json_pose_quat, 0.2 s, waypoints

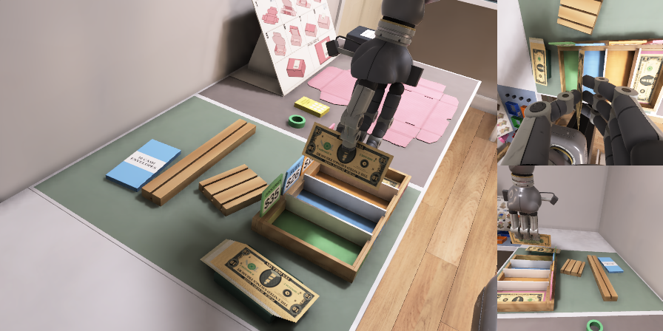R 442 -154 186, 4 32 -95, -12 -94 -32, 0, tips 0 -10 174, 30 11 178, 0 12 178, -30 11 178. Camera 330 522 602, 33 -73 -60, -87 -48 10
{"arm": {"position": [0.442, -0.154, 0.186], "rotation": [0.161, -0.985, 0.063, -0.009], "gripper": 0.000, "thumb": [0.000, -0.010, 0.174], "index": [0.030, 0.011, 0.178], "middle": [0.000, 0.012, 0.178], "ring": [-0.030, 0.011, 0.178]}}

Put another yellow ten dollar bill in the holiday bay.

{"arm": {"position": [0.436, -0.205, 0.187], "rotation": [0.157, -0.982, 0.099, -0.015], "thumb": [0.000, -0.009, 0.174], "index": [0.030, 0.010, 0.178], "middle": [0.000, 0.006, 0.176], "ring": [-0.030, 0.010, 0.178]}}
